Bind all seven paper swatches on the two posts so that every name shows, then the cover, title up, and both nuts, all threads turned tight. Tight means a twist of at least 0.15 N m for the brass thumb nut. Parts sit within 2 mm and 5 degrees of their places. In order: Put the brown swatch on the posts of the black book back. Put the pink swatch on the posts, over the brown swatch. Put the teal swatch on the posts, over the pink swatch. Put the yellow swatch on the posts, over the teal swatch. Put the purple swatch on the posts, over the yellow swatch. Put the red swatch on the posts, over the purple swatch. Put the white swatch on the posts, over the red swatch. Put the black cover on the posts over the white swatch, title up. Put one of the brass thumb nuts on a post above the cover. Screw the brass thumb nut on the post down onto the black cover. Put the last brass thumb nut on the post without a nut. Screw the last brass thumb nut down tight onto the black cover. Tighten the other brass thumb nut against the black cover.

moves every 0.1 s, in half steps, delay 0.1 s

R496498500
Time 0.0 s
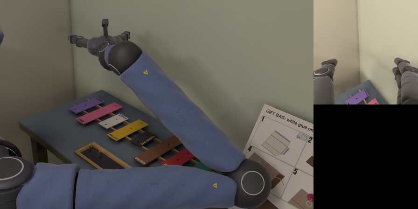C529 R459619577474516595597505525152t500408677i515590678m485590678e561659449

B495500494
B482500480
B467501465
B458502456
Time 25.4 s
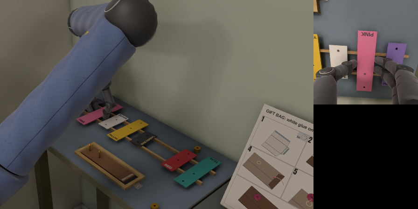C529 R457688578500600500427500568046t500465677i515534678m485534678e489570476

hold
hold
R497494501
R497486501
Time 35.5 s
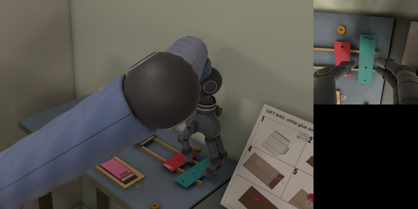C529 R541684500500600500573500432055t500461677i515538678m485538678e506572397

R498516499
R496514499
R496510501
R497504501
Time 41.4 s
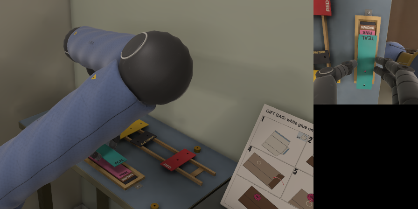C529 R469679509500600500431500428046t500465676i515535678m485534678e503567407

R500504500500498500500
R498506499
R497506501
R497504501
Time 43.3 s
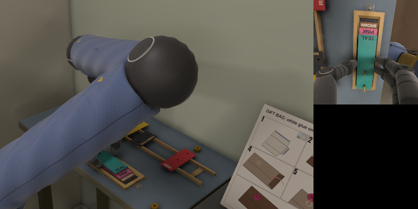C529 R469686509500600500432500427047t500464677i515535678m485534678e506570409

Rt500496500i500503500m500504500
hold
hold
Ri500501500
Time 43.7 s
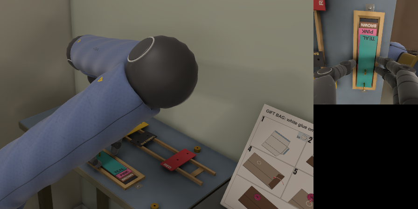C529 R469686509500600500431500427055t500461676i515538678m485538678e506570409

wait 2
R497484501
R497472501
R498464499
R497464501500502500500
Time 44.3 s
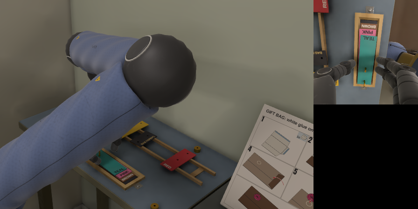C529 R469681509500600500432500427055t500461676i515538678m485538678e504568408

R501466509500510500500e487486494
R504472520500520500500
R507478530500528500500
R509486535500534500500
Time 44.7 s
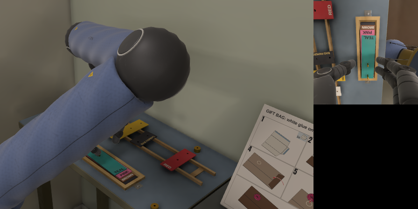C529 R470676513500600500423500437055t500461676i515538678m485538678e502566409

R511492536501538498500
R511494536501538498500
R511496536500538500500e503502528
R511498536500538500500
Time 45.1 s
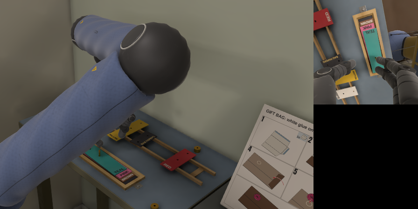C529 R473674520500600500408500460055t500461676i515538678m485538678e502566416

R509498537501538498500
R510498537501538498500
R511498536501538498500
R511498536502538501500
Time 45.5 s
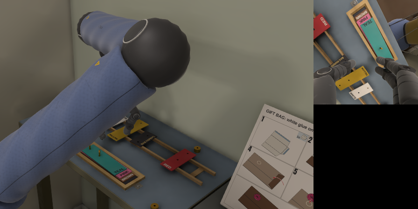C529 R476675528500600499401500488055t500461676i515538678m485538678e503567423

R509498535502538501500e495498526
R509498535501538498500e476476526
R509496537501538498500e478480528
R510498537501538498500e497500528
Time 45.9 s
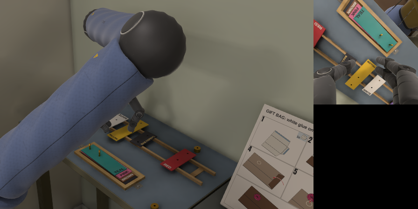C529 R479675535500600500401500516055t500461676i515538678m485538678e500564429

R513498536502538501500e505510529
R511498536502538501500
R509500535501538498500
R509502537501538498500
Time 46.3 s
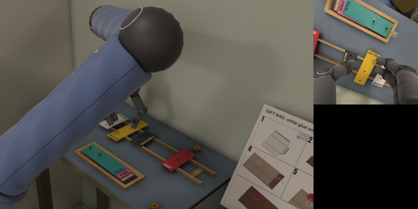C529 R482675543500600500410500544055t500461676i515538678m485538678e501566436

R510508537501536498500
R511516536500536500500
R507528528500530500500
R506532519501522498500
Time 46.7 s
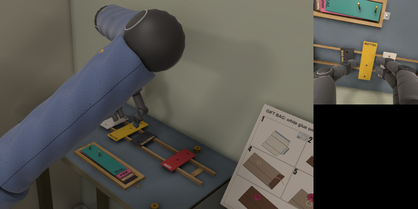C529 R485678550499600499424500565055t500461676i515538678m485538678e503570444

R501522509e509514511
R497506503e502502501
hold
hold
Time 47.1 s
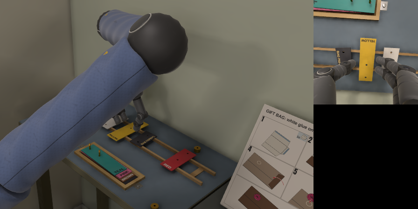C529 R485682551500600500427500569055t500461676i515538678m485538678e504571445

R497502501500500500500
R497508501
R497514501
R497518501
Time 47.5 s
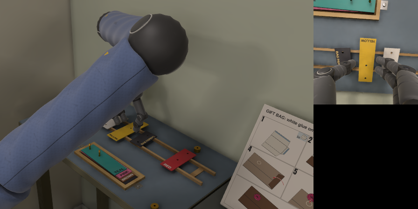C529 R485684552500600500427500569055t500461676i515538678m485538678e504572446

R497518501
R496516501
R496510501
R497504501
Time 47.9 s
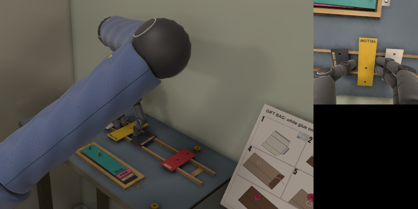C529 R485687552500600500427500568055t500461676i515538678m485538678e506574447

hold
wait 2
Rt500505500i500495500m500495500
hold
Rt500505500i500495500m500495500
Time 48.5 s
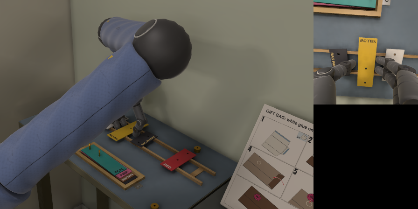C529 R485688552500600500427500569051t500463677i515536678m485536678e506575447

Rt500505500i500495500m500495500
Rt500499500i500499500m500495500
Rt500501500m500499500
hold
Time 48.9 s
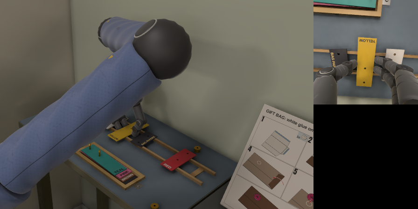C529 R485688552500600500427500569045t500465677i515533678m485532679e506575447

hold
R498494499
R498488499
R497476501
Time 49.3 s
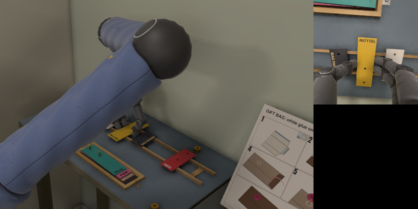C529 R485687551500600500427500569045t500465677i515533678m485533679e506574446

R496466501500498500500
R492456493500490500500e485476482
R489454482500480500500e482472473
R486460472500472500500e486476468
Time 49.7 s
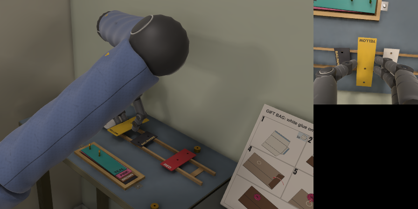C529 R484680550500600500424500565045t500465677i515533678m485533679e503569443

R485472470500466500500e490482467
R486484468500462500500e494486468
R484492467498462499500
R482496466498464499500
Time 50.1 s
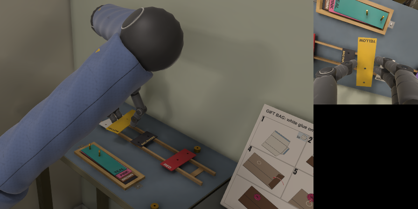C529 R482675544500600501410500543045t500465677i515533678m485533679e501565436

R482496466497462501500
R484498467499462502500
R484498467500462500500e496494467
R484498467500462500500e494490468
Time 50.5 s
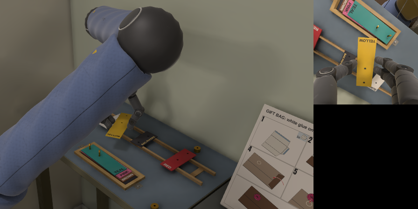C529 R479675536500600500401500517045t500465677i515533678m485533679e500564429

R482496466498462499500
R482498466498464499500
R484500467500464500500
R484498467499462502500
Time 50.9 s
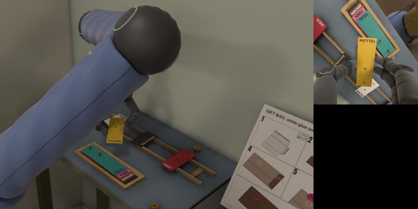C529 R475675529501600500401501489045t500465677i515533678m485533679e499562422

R484496467499462502500e496496469
R484496467498462499500e492494468
R483498464498462499500e495496466
R482500466500462500500e498500468
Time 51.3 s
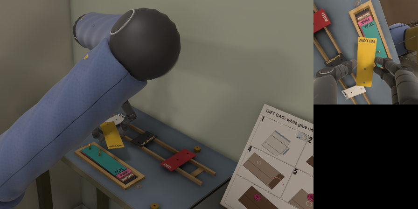C529 R472675522500600500408500461045t500465677i515533678m485533679e498561416

R484500467500462500500e500500468
R484504467500464500500e502504471
R483510469498464499500e503506473
R486518474498470499500e506508481
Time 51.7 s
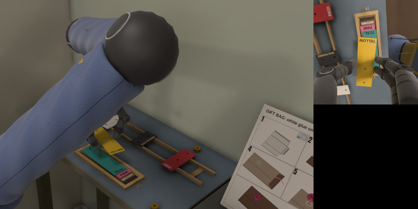C529 R469676514500600501422501438045t500465677i515533678m485533679e497561409

R489522482499478502500e508510488
R495514490e509508492
R497504497e506506496
R497498501500500500500e503504499
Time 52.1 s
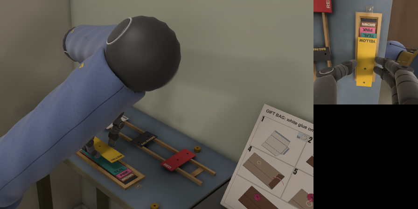C529 R468679511500600500431500428045t500465677i515533678m485533679e498562408

Re503504499
hold
hold
R496502499
R494504498498498499500
